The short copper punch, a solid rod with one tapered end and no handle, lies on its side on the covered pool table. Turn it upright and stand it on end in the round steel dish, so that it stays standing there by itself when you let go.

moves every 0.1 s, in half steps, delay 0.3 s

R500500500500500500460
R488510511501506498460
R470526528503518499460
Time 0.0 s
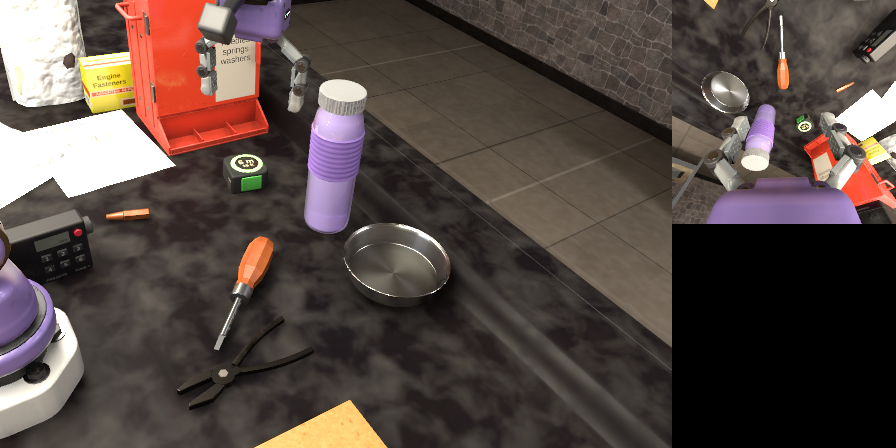C539 R486574390500600500402500518082

R451542540505528497460
R437552549506534494472
R429556554507540492500
R427560554508542490500
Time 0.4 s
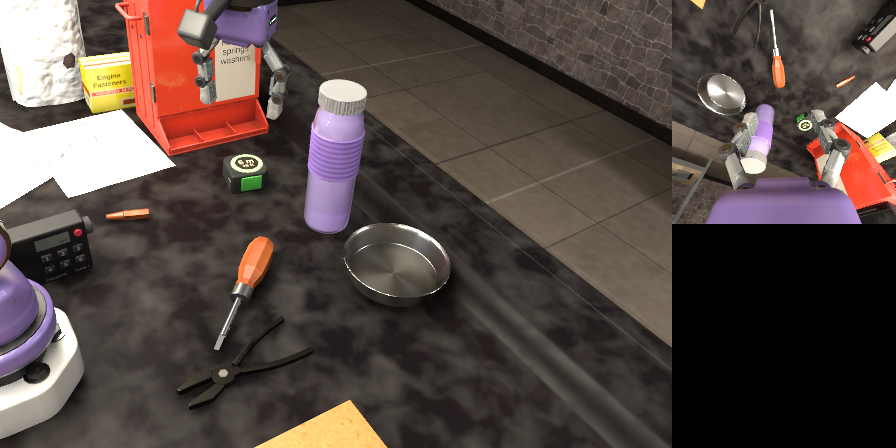C539 R481578394502600501404501527055

R425562549509544486500
R423564546510544482500
R425566542513544479500
R424568538516542478500
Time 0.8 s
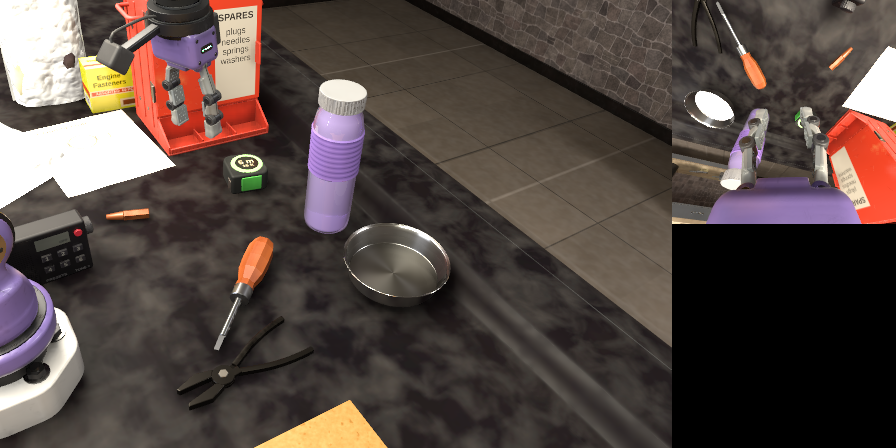C539 R466591405511599504417506555040

R426570532521540475500
R430572527523540474500
R441572518525534475500
R457570509527528477500
